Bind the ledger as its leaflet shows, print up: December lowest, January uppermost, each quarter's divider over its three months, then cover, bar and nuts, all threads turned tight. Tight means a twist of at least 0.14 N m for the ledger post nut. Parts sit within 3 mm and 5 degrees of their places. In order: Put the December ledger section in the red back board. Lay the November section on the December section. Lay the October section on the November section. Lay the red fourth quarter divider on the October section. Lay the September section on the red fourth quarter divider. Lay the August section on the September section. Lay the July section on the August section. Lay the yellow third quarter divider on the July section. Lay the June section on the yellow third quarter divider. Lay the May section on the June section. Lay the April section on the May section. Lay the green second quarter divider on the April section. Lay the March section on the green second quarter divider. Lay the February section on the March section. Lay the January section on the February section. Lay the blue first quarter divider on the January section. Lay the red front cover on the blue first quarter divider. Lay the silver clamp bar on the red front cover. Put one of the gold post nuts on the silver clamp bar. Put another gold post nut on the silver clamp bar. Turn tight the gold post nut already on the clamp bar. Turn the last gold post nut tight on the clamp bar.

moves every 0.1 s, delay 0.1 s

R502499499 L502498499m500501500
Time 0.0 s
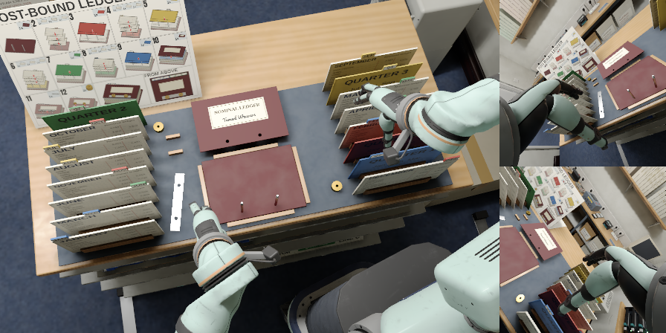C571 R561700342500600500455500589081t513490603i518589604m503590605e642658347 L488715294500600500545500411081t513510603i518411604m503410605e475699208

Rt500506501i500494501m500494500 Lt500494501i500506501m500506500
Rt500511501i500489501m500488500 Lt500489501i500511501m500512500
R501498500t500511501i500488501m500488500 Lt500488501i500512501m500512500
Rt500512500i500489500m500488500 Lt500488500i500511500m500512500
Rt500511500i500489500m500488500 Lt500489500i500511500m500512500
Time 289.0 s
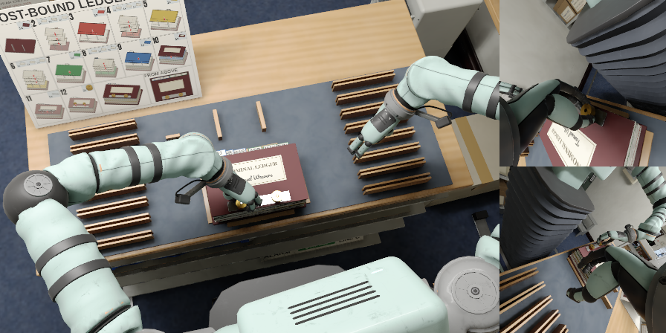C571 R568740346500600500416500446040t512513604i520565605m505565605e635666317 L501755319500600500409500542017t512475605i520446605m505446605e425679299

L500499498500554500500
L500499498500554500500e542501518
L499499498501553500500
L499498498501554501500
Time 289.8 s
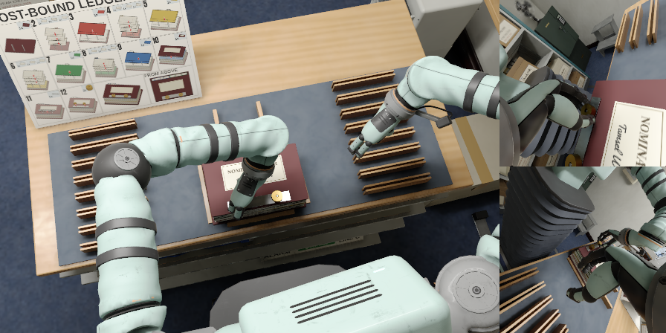C571 R568740346500600499416500446040t512513604i520565605m505565605e635666317 L501755319501600499551500586017t513475605i520446605m505447605e455682311

L498499499501554501500
L498499499501553501500
L498498499501553500500
L498499500500554500500
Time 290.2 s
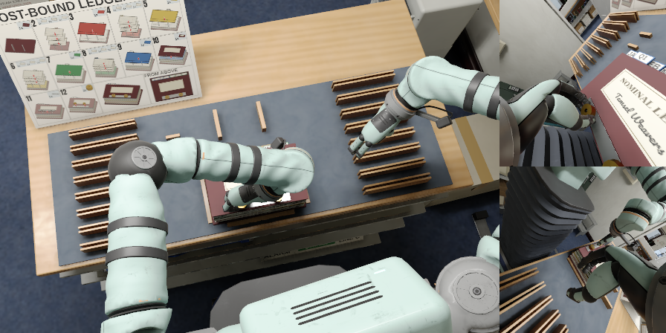C571 R568740346500600500416500446040t512513604i520565605m505565605e635666317 L501755319500600500598500520017t513475605i520446605m505447605e459682312

L499499500500553500500e476527492
L499498499501549500500
L499498500501530500500
Lt502482494
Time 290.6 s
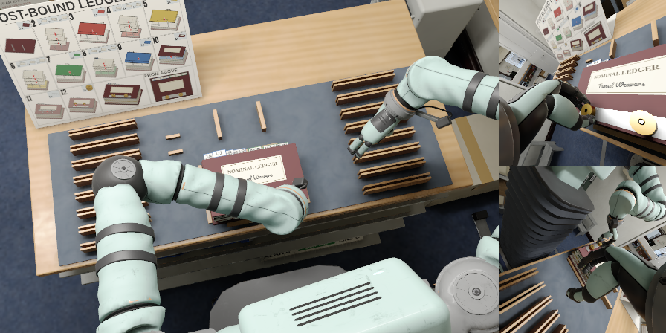C571 R568740346500600500416500446040t512513604i520565605m505565605e635666317 L501755318500600499582500442017t513475605i520446605m505447605e449693308

L499498500501501500500
hold
hold
Lt502487496i498506498m500504498
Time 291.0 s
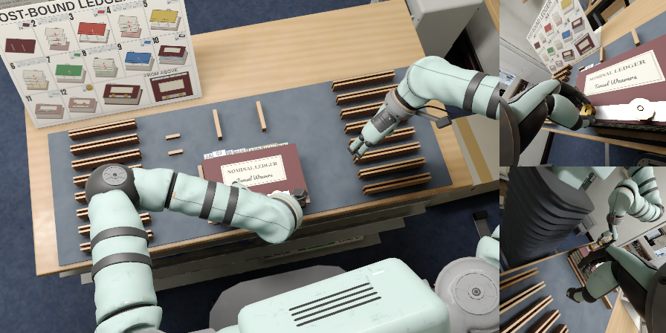C571 R568740346500600500416500446040t512513604i520565605m505565605e635666317 L501755319500600500576500435017t513475605i520446605m505447605e447695307

Lt501495499i499502500m500501500
Lt500501500i500499500m500499500
Lt500501500i501499500m500499500
L500499499t500501500i501498500m500498500
Lt500501500i500497500m500497500
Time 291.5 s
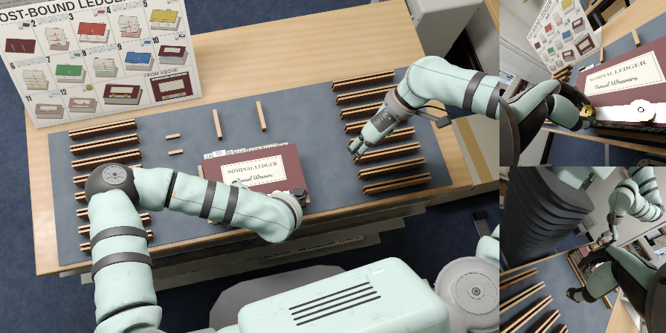C571 R568740346500600500416500446040t512513604i520565605m505565605e635666317 L501755319500600500576500435021t512478605i520445605m505446605e447695307

Lt501505500i500494500m500494500
Lt501505499i500496500
Lt500503499
hold
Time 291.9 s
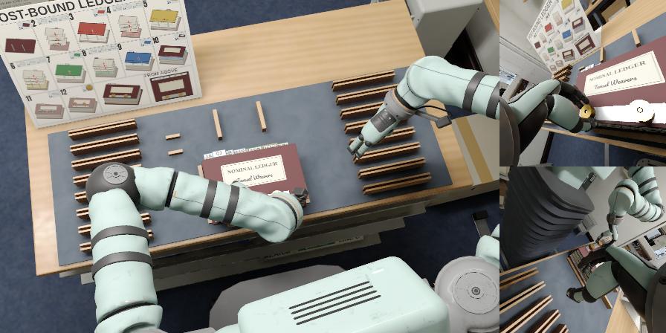C571 R568740346500600499416500446040t512513604i520565605m505565605e635666317 L501755319500600500576500436030t513482605i521440605m505440605e448694307

hold
L499498499
L499497499500496500500
L499497499499477500500
L499498498499456500500
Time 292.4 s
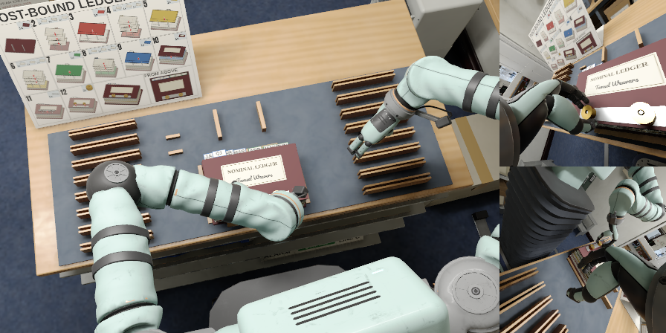C571 R568740346500600500416500446040t512513604i520565605m505565605e635666317 L501755319500600500581500442031t513483604i521440605m505439605e448693308

L500498499500447500500e525476508
L500498499500446500500
L499498499500446500500
L499498499500446500500
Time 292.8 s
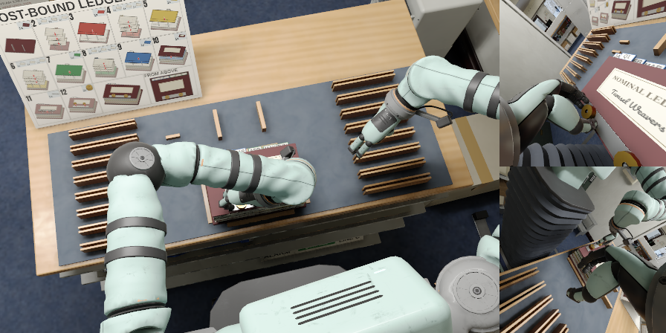C571 R568740346500600499416500446040t512513604i520565605m505565605e635666317 L501755319500600500599500517031t513483604i521440605m505439605e459683312

L499498498500447500500
L499498499500447500500
L499499499500446499500
L499499499500446499500
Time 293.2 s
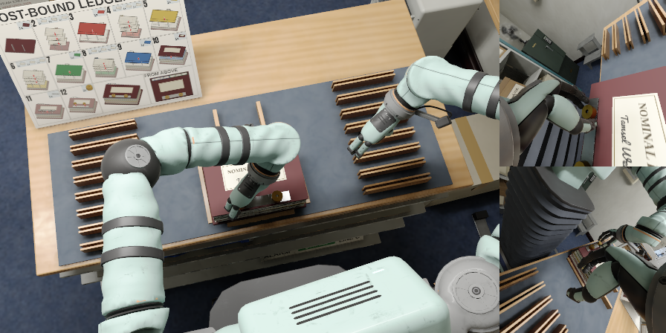C571 R568740346500600500416500446040t512513604i520565605m505565605e635666317 L501755319499600500553500585031t513483604i521440605m505439605e458680312

L498499499500447500500
L498499498500447500500
L499499498500446499500
L499499498500446499500e460500484
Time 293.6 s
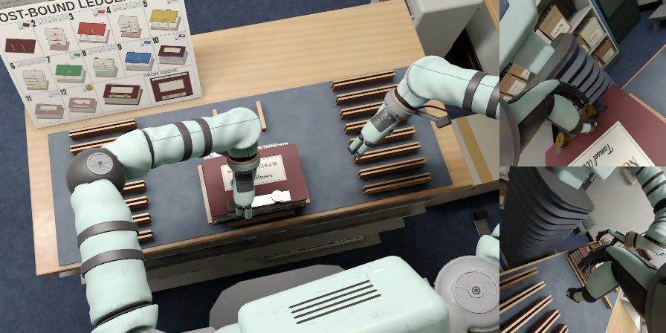C571 R568740346500600499416500446040t512513604i520565605m505565605e635666317 L501755319499600500473500596031t513483604i521440605m505439605e444681308

L498499498501447499500
L498499499501447499500
L499499498500446499500e469485481
L499499498501450499500
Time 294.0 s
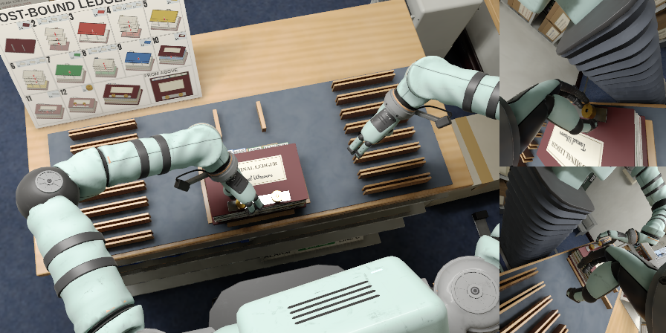C571 R568740346500600499416500446040t512513604i520565605m505565605e635666317 L501755319499600500410499544031t513483604i521440605m505439605e427680300

L500498498501470499500
L500497497500491498500
L500499498500499499500
hold
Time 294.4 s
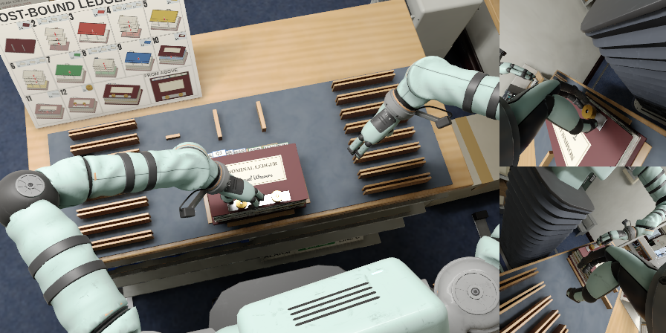C571 R568740346500600500416500446040t512513604i520565605m505565605e635666317 L501755319500600500400500508031t513483604i521440605m505439605e422672296

hold
L499500498t500498500i499503500m501502500
Lt500496500i499505500m501504500
L500500498t500496500i500505500m500504500
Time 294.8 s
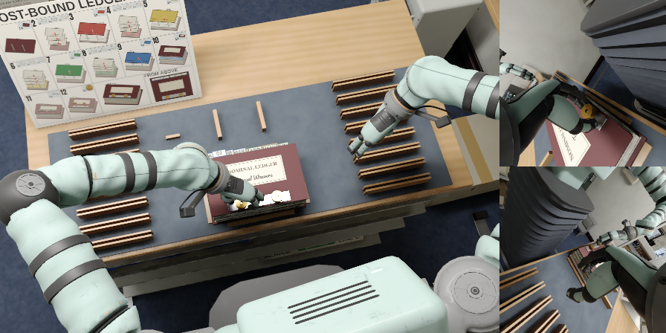C571 R568740346500600499416500446040t512513604i520565605m505565605e635666317 L501755319500600500400500509029t513482604i520441605m505440605e422673296

Lt500496500i500505500m500504500
L499499499t500497500i500505500m500504500
Lt500497500i500501500m500504500
Lt500501500i500502499m499500500
Lt500495499i499505499m500502499
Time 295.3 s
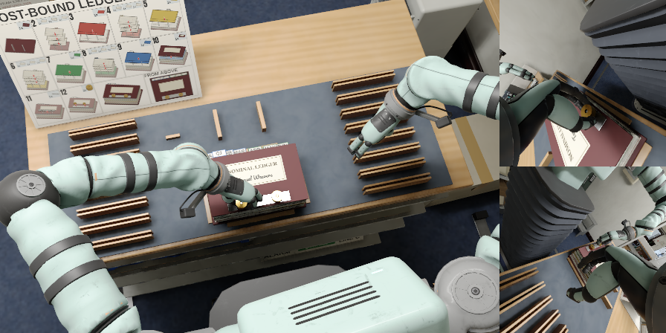C571 R568740346500600500416500446040t512513604i520565605m505565605e635666317 L501755319500600500400500509021t513478604i520445606m505445605e422673296

Lt501490497i499507498m500504498
L499499499500504500500m500505498
L499499499500523500500t501490498i499508498m500506498
L499499499501543500500e516523511
L500499499500552500500t500490497
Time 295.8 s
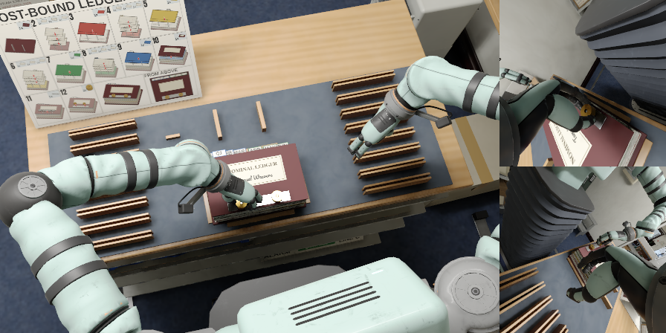C571 R568740346500600500416500446040t512513604i520565605m505565605e635666317 L501755319500600500403500524018t514476604i521446605m505446605e422677297

L500499499500554500500t500488497i498509498m500507498
L500499499500554500500t501486496i498509497e538505519
L499499499500554501500
L499499499501554501500i498509497m500507497
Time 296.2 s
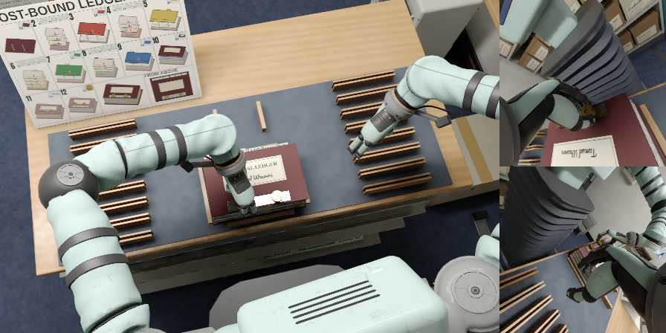C571 R568740346500600499416500446040t512513604i520565605m505565605e635666317 L501755319501600500451501587017t513476604i521447606m505446605e436682305

L500499499501554501500e539496512
L499499499501554501500
L499498499501554501500
L499498499501554501500
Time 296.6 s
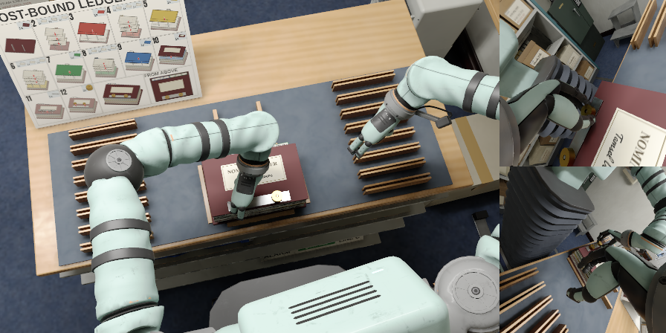C571 R568740346500600500416500446040t512513604i520565605m505565605e635666317 L501756319501600499532500595017t514476604i520447605m505447605e452682311

L499499499501554501500
L499499499501553500500
L499498499501554500500
L499499499501554500500
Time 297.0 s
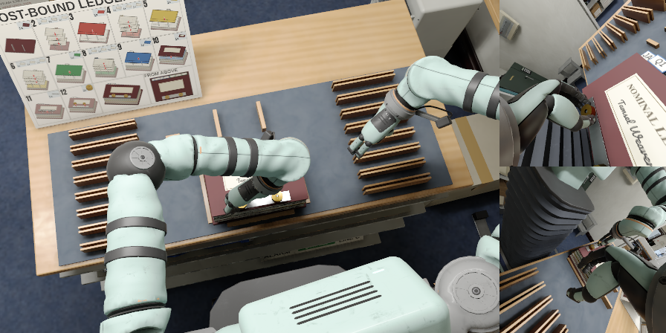C571 R568740346500600500416500446040t512513604i520565605m505565605e635666317 L501756319500600499592500540017t514476604i520447605m505447605e459682312

L499499499501553500500
L499499499501553500500
L499499499500549500500
L499498499500530500500e478526489
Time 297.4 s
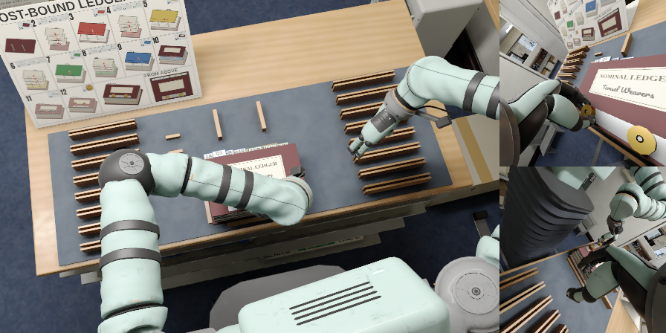C571 R568740346500600500416500446040t512513604i520565605m505565605e635666317 L501756319500600500591500458017t514476604i520447605m505447605e453689310

L499498499501510500500t500486495m500506498
hold
hold
Lt499489497i499506498m500504498
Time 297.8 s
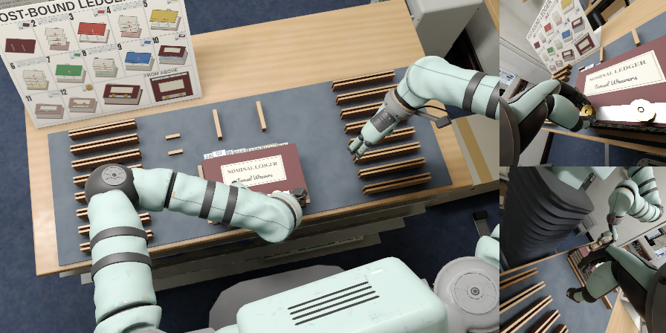C571 R568740346500600500416500446040t512513604i520565605m505565605e635666317 L501756319500600500576500435017t514476604i520447605m505447605e447695307

Lt500496499i500502499m500502499
Lt501501500i500499500m500499500
Lt501501500i500499500m500499500
Lt500502500i500498500m500498500
L500499498t500502500i500497500m500498500
Lt500505500i499493500m500494500
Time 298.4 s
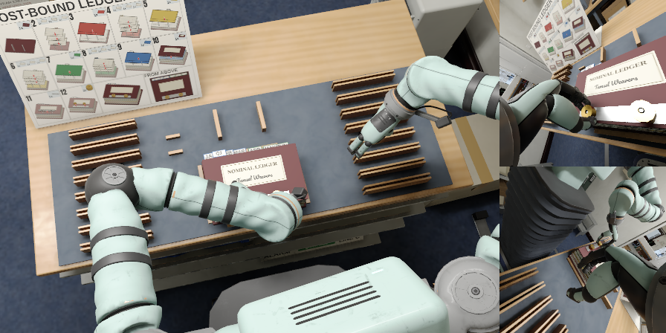C571 R568740346500600500416500446040t512513604i520565605m505565605e635666317 L501755319500600500577500436021t514479604i521445605m505445605e447695307

Lt500503500
hold
Lt499500500i500499500
hold
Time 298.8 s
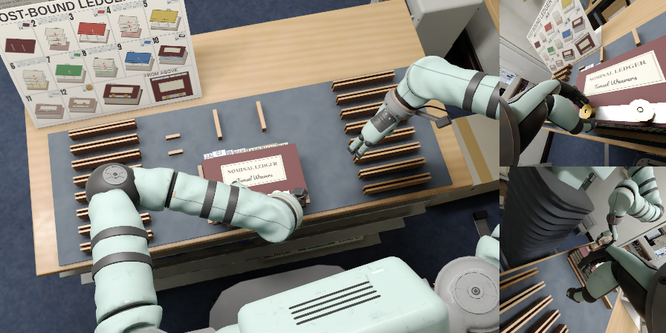C571 R568740346500600500416500446040t512513604i520565605m505565605e635666317 L501755319500600500577500436031t513482604i520439605m505439605e447695307

L499498499
L499497499500496500500
L499497499500477500500
L499498499500457500500
L500498499500447500500
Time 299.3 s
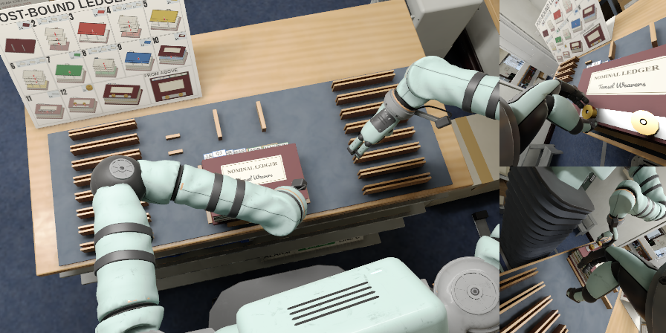C571 R568740346500600500416500446040t512513604i520565605m505565605e635666317 L500755319500600500590500456031t513482604i520439605m505439605e451691309

L501498499500445500500e520481505
L500498499500446500500
L498498499500446499500
L498498498500446499500
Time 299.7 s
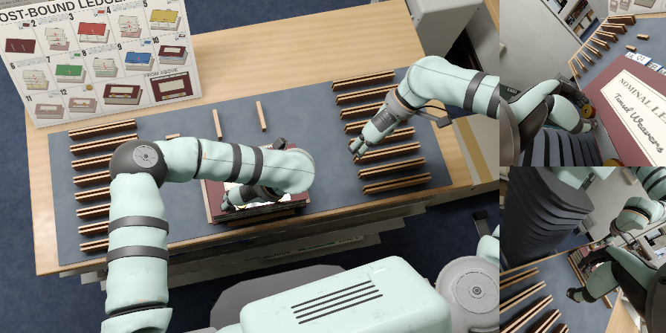C571 R568740346500600499416500446040t512513604i520565605m505565605e635666317 L501755319500600500593500537031t513482604i520439605m505439605e460681312

L499498498499446500500
L499498499499446500500
L499499499500446499500
L499499499501447499500
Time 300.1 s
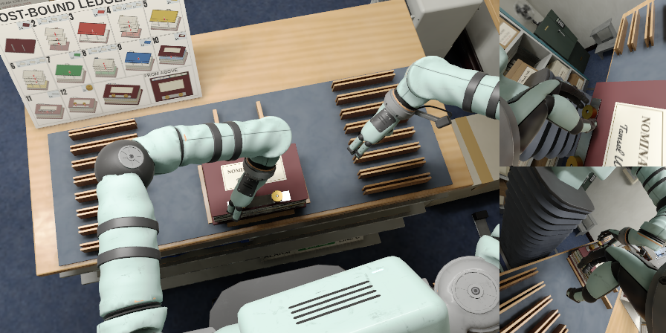C571 R568740346500600500416500446040t512513604i520565605m505565605e635666317 L501755319499600500534500594031t513482604i520439605m505439605e455680311

L499499499500447499500
L498499499500446499500
L498499498500446499500e459500483
L498499498500446499500
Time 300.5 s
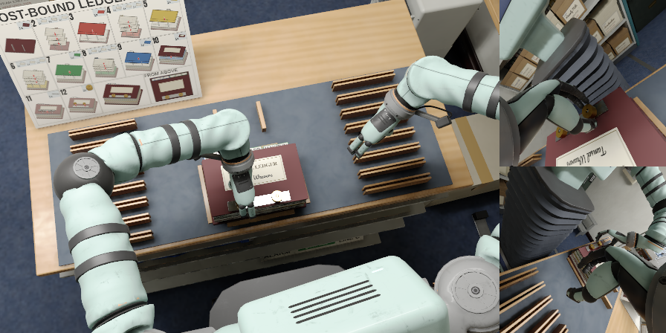C571 R568740346500600499416500446040t512513604i520565605m505565605e635666317 L501755319499600500454499589031t513482604i520439605m505439605e439682307

L499499498500446499500
L499500498500446499500e469486481
L499499498501450499500
L500498498501470499500
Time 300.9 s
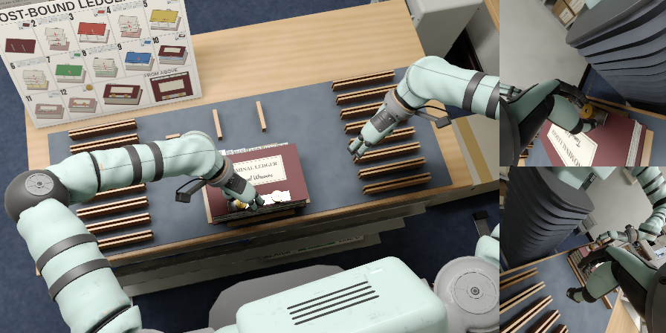C571 R568740346500600499416500446040t512513604i520565605m505565605e635666317 L500755319499600500403499526031t513482604i520439605m505439605e424677298

hold
L499499498500499499500
hold
Lt500498500i500503500m500502500
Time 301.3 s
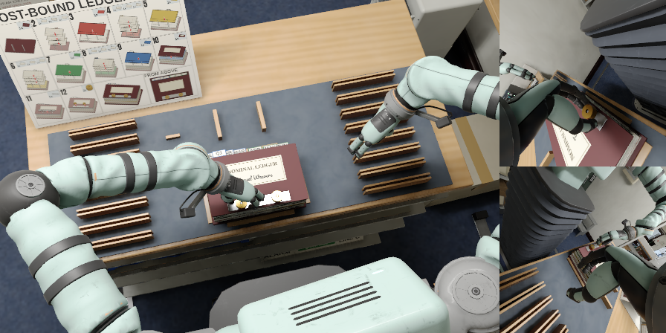C571 R568740346500600499416500446040t512513604i520565605m505565605e635666317 L501755319500600500400500508031t513482604i520439605m505439605e422672296

L500500498t500496500i500506500m500505500
L500501498t500496500
Lt500496500i500506500m500505500
Lt500497500i500506500m500505500
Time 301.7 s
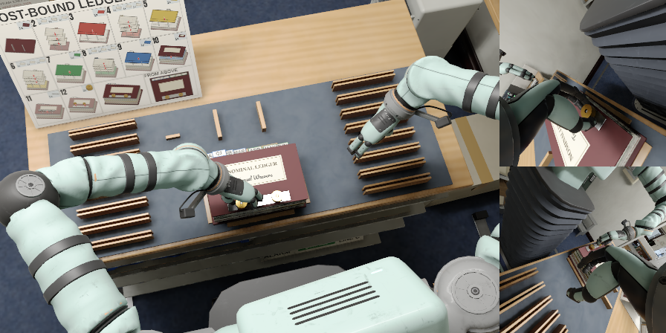C571 R568740346500600500416500446040t512513604i520565605m505565605e635666317 L501756319500600500400500509023t513479604i520444606m505443605e422673296

Lt500497500i500504500m500505500
Lm500501499
Lt501492498i499505498m500503498
Lt501485496i498507497m500506497
Lt501485495i498508497m500507497
L499499499500504500500t501485495i499509497m500508497
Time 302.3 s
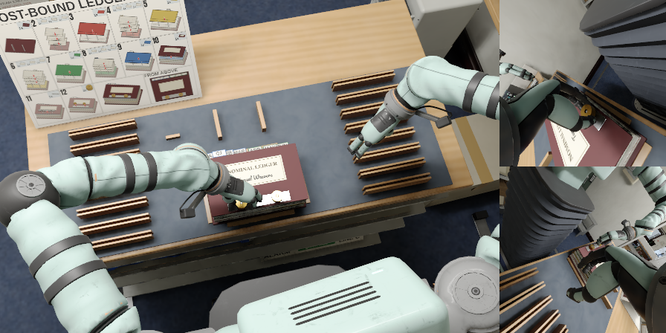C571 R568740346500600500416500446040t512513604i520565605m505565605e635666317 L501756319500600500400500509017t513476604i520447605m505446605e422673296

L499499499500523501500
L499499499500543501500e514522510
L500499499500552500500t501486496
L500498499500554499500e535511520
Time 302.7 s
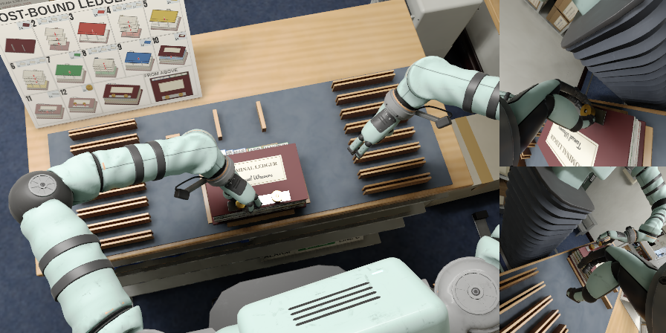C571 R568740346500600500416500446040t512513604i520565605m505565605e635666317 L501756319500600500414499551017t513475604i521447605m506446605e425679298

L500498499500554500500
L500498499500554501500
L500498499500554501500e543499516
L500499498501553501500
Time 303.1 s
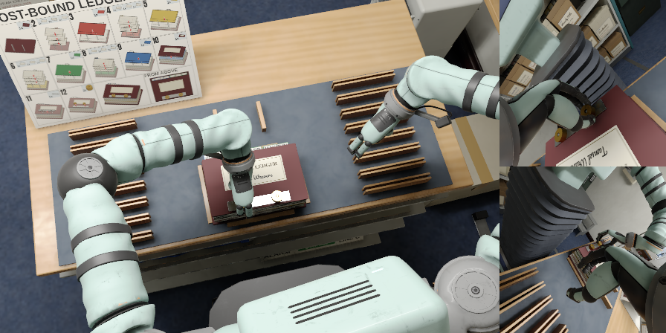C571 R568740346500600499416500446040t512513604i520565605m505565605e635666317 L501756319501600499481501598017t514476604i521447605m506446605e440683307

L499498498501553501500
L499498499501554501500
L499499499501554501500
L499498499501554501500
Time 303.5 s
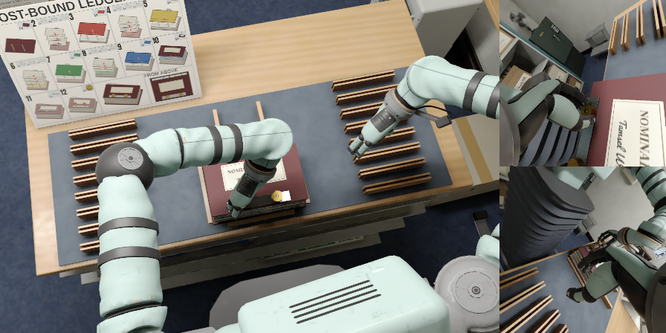C571 R568740346500600499416500446040t512513604i520565605m505565605e635666317 L501756319501600499559500580017t514476604i521448605m506446605e455682311

L499498499501554500500
L499498499501554500500
L499498499501554500500
L499499498501554500500
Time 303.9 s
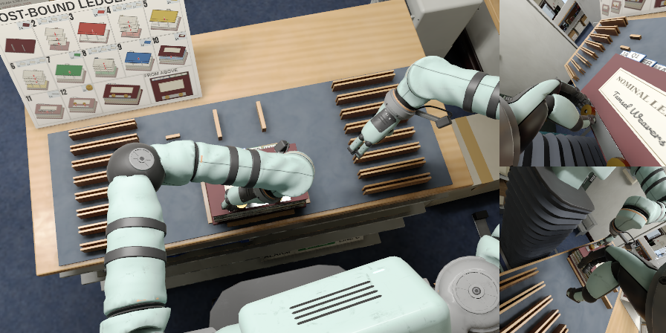C571 R568740346500600499416500446040t512513604i520565605m505565605e635666317 L501756319500600499600500510017t514476604i521448605m506446605e459683312

L499499498501554500500
L499498499501549500500
L499498499501530500500
hold
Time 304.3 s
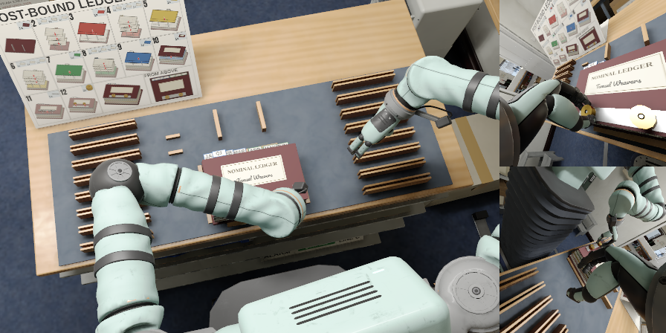C571 R568740346500600499416500446040t512513604i520565605m505565605e635666317 L501756319500600499579500439017t514476604i521448605m506447605e449693308

Lt499484495
hold
Lt499488496i498506498m499505498
L499498498t500496499i499502499m500502499
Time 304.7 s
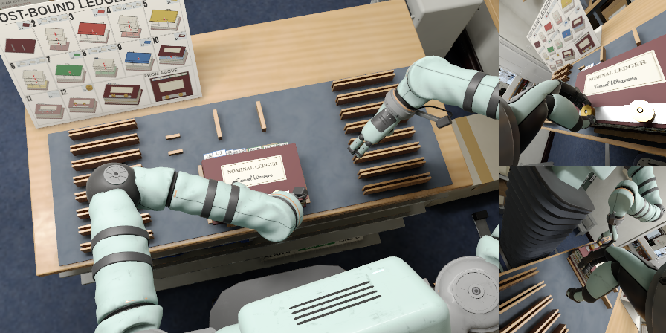C571 R568740346500600499416500446040t512513604i520565605m505565605e635666317 L501756319499600500577500436017t513476604i521448605m506446605e448695307

Lt501501500i500499500m501500500
Lt501501500i501499500m500499500
Lt501502500i500498500m500498500
Lt500502500i500498500m500498500
Lt500505500i500493500m500495500
Lt499504500i500494500
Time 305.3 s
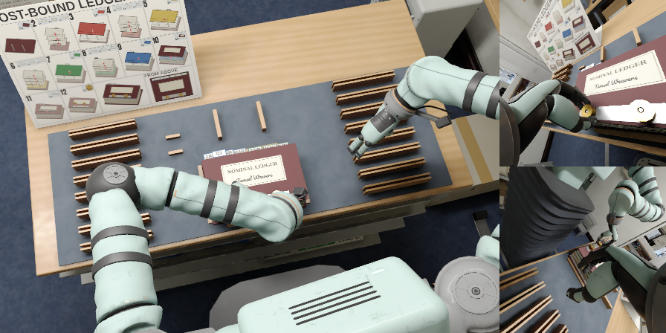C571 R568740346500600500416500446040t512513604i520565605m505565605e635666317 L501756319500600500577500436023t514479604i521445605m506444605e448694307

Lt499502500i499496500
Lm500498500
Lt499500500
L499498499
L499497499500497500500
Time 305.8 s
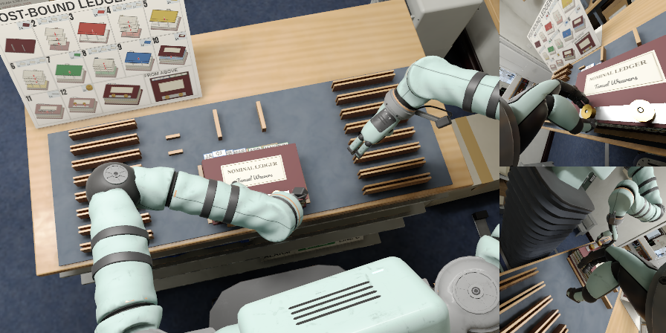C571 R568740346500600499416500446040t512513604i520565605m505565605e635666317 L501756319500600500577500436031t513482604i520439605m506439605e448694307

L500497499500478500500
L500498498500456499500
L500498499500447500500e525477508
L500498499500446500500
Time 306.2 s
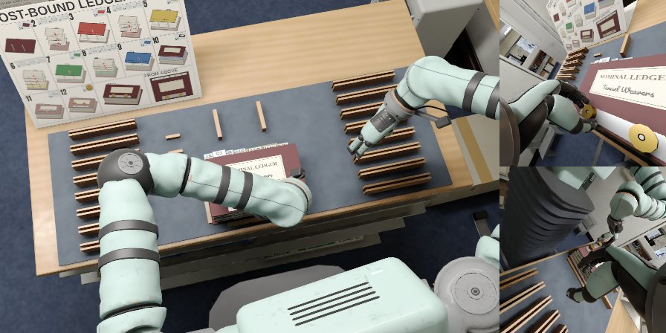C571 R568740346500600500416500446040t512513604i520565605m505565605e635666317 L501755319500600500597500475031t513482604i520439605m506439605e455687311

L499498499500446500500
L498498499500446500500
L499498498500446500500
L499498499500447499500
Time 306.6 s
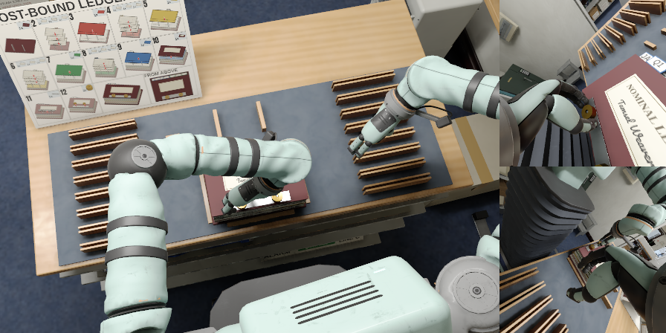C571 R568740346500600500416500446040t512513604i520565605m505565605e635666317 L501755319499600500583500556031t513482604i520439605m506439605e460681312

L499498499500447499500
L499499499500446499500
L499499499500446499500
L498499498500446499500
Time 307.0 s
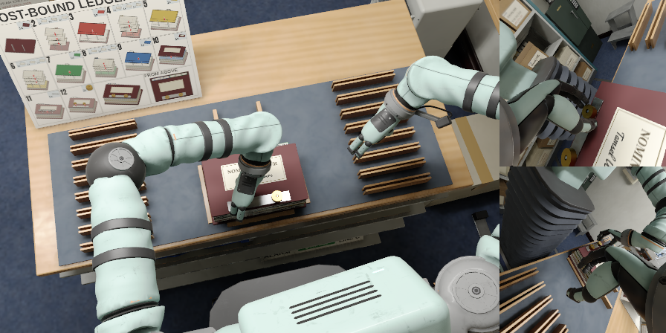C571 R568740346500600500416500446040t512513604i520565605m505565605e635666317 L501755319500600501514499599031t513482604i520439605m506439605e452681311

L498499498500446499500e461502487
L498499498500447499500
L499499498500447499500
L499499499500446499500e464493480
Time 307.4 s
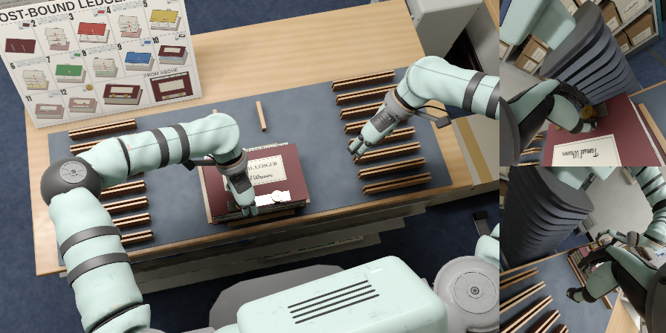C571 R568740346500600499416500446040t512513604i520565605m505565605e635666317 L501755319499600500436499577031t513482604i520439605m506439605e435681305

L499499498500446499500
L499499498501449499500e481474487
L499498498501462499500
L500498498500476499500
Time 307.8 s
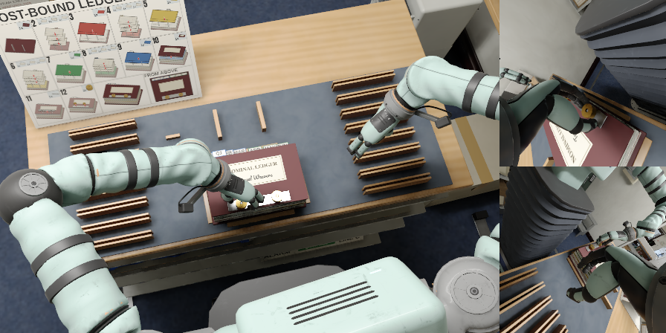C571 R568740346500600500416500446040t512513604i520565605m505565605e635666317 L500755319499600500400499510031t513482604i520439605m506439605e423674297

L501499499501481499500
L500499497500483500500e521468508
L500498495499484500500e497499498
Re499500501 L500498497500484500500e473531487
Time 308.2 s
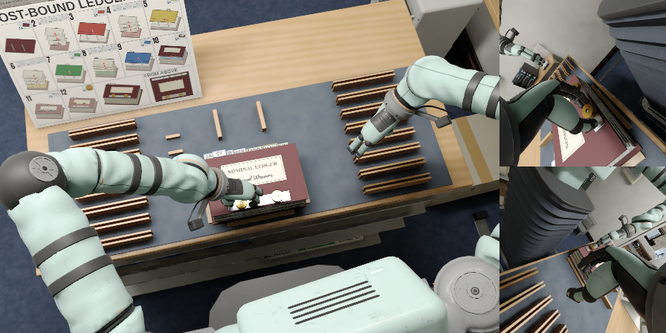C571 R568740346500600499416500446040t512513604i520565605m505565605e635666317 L501755319499600499402499481031t513482604i520439605m506439605e428660299

L498499500501488499500
hold
L499498499501500500500
hold
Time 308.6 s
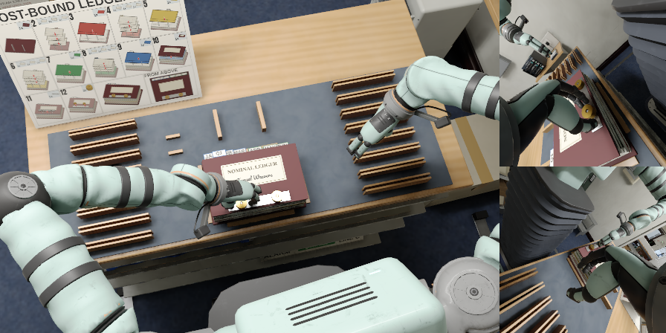C571 R567740346500600500416500446040t512513604i520565605m505565605e635666317 L500755319500600500406500467031t513482604i520439605m506439605e421669295

Lt500498500i500503500m500503500
L501500499t500495500i500505500m500505500
L500501499i500505500
Lt500496500i500505500m500505500
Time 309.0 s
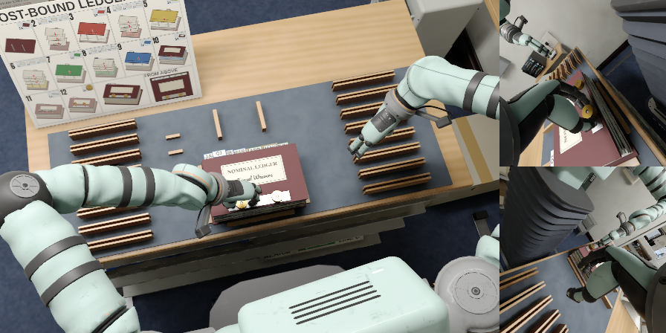C571 R568740346500600499416500446040t512513604i520565605m505565605e635666317 L501755319500600500405500468025t513480604i520443605m506442605e421670295

Lt500496500i500505500m500505500
Lt500496500i500501500m500505500
Lt500498499i499503499m500501499
Lt501491498i499506498m499503498
Lt501489497m499504498
hold
